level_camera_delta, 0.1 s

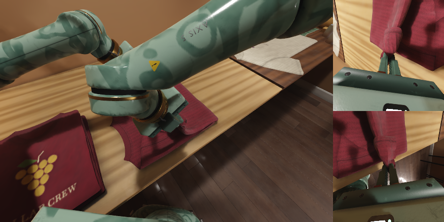R 29 295 189, 44 85 29, 71 -53 47, 7. L -94 295 374, 45 85 29, -71 53 -46, 6. Base. Head 6 53. Camera 437, 0 80 60, 100 0 0

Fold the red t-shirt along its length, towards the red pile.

R483521490500500500501 L484522490501500499501 B500500500
